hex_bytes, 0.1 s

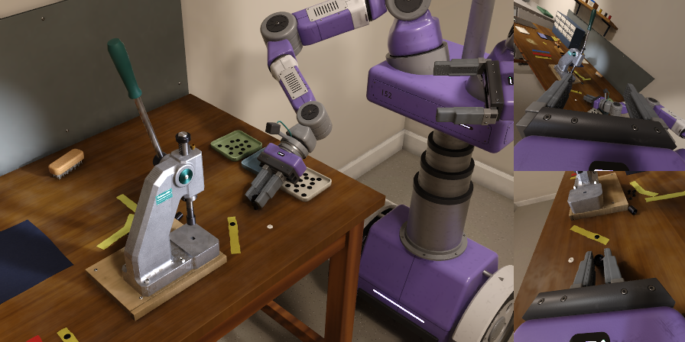R -15 855 1119, -60 50 -63, -72 0 69, 20. L 311 525 983, -99 7 15, 11 -37 92, 94. Camera 887, -1 57 82, 100 2 0

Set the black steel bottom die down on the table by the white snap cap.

8047FF807800800800A5E800800800800800800000
